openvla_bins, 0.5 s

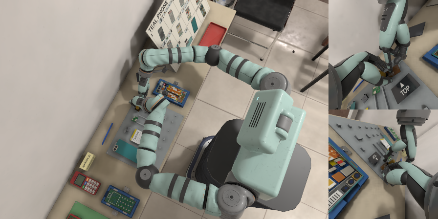R -96 -78 1331, -2 33 94, -41 86 -31, 0, tips 26 68 77, 18 101 99, 4 34 54. L -117 -18 1295, -7 29 95, 91 40 -6, 26, tips 12 -20 105, 20 -58 106, 6 -59 106. Base. Camera 1257, 0 -29 -96

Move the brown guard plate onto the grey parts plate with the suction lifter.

128 128 128 128 128 128 0 128 128 128 128 128 128 128 128 128 127 128 129 128 128 128 81 128 128 128 128 128 128 128 128 128 128 128 128
